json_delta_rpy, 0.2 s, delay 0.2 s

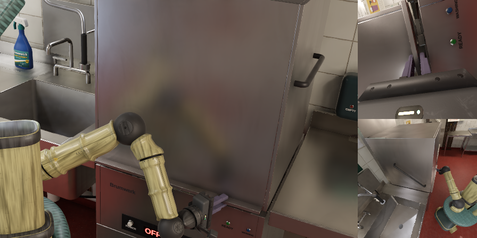R -128 -611 893, 38 -92 0, 0 0 -100, 15. Camera -1192 2 1742, 84 -35 -43, -35 -93 7

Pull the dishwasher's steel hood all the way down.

{"arm": {"position": {"x": -2.3, "y": 6.2, "z": 1.0}, "rotation": {"roll": 0.3, "pitch": 0.0, "yaw": 0.0}, "grip": 0.56}}
